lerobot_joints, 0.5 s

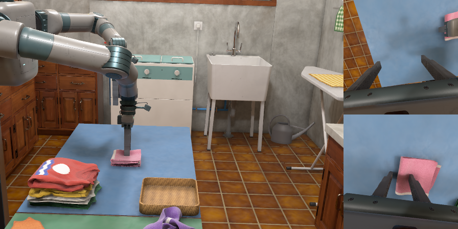R joints 80 -7 -122 83 -96 67 -89, 498 91 802, 0 -15 -99, 6 -99 15, 51. L joints 87 67 -104 133 -103 78 67, 423 334 971, 0 0 -100, -2 -100 0, 126. Torso joints 810. Base. Camera 689 -1511 1476, 0 96 -30, 100 1 3
{"right_j1.pos": 80.4, "right_j2.pos": -7.1, "right_j3.pos": -121.8, "right_j4.pos": 82.7, "right_j5.pos": -96.1, "right_j6.pos": 67.4, "right_j7.pos": -89.1, "right_grip.pos": 40, "left_j1.pos": 87.1, "left_j2.pos": 67.4, "left_j3.pos": -104.5, "left_j4.pos": 133.4, "left_j5.pos": -103.0, "left_j6.pos": 78.4, "left_j7.pos": 66.5, "left_grip.pos": 98, "t1.pos": 809.9, "forward.pos": 0.0, "left.pos": 0.0, "turn_left.pos": 0.0}

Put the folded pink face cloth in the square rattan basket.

{"right_j1.pos": 80.0, "right_j2.pos": -7.8, "right_j3.pos": -122.6, "right_j4.pos": 81.6, "right_j5.pos": -96.2, "right_j6.pos": 68.4, "right_j7.pos": -88.8, "right_grip.pos": 28, "left_j1.pos": 87.1, "left_j2.pos": 67.4, "left_j3.pos": -104.5, "left_j4.pos": 133.3, "left_j5.pos": -102.9, "left_j6.pos": 78.4, "left_j7.pos": 66.4, "left_grip.pos": 98, "t1.pos": 809.6, "forward.pos": 0.0, "left.pos": -0.1, "turn_left.pos": 0.0}
